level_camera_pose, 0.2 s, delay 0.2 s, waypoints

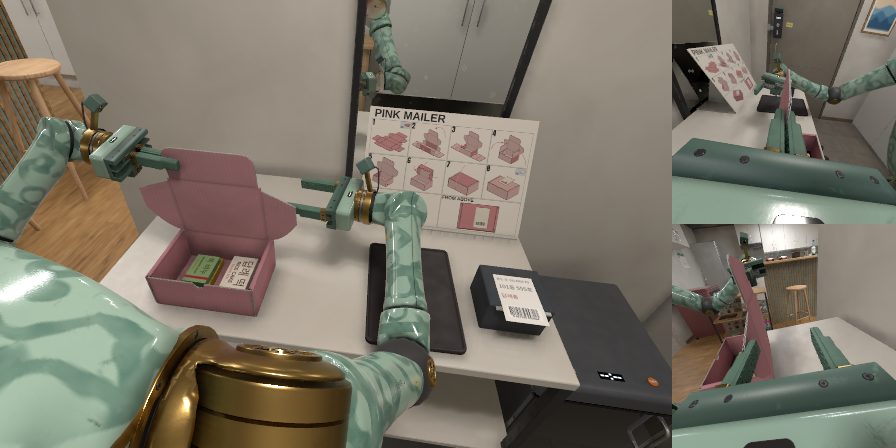R -54 414 601, -95 7 30, 29 -10 95, 70. L -285 339 584, 99 11 -12, -13 10 -99, 2. Base. Camera 597, 3 63 78, 100 -5 0
R486603400405507530529490595070 L429585396599511488487510401002 B500500500

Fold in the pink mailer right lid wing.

R479605389403508521520490597070 L429585396599511488487509401000
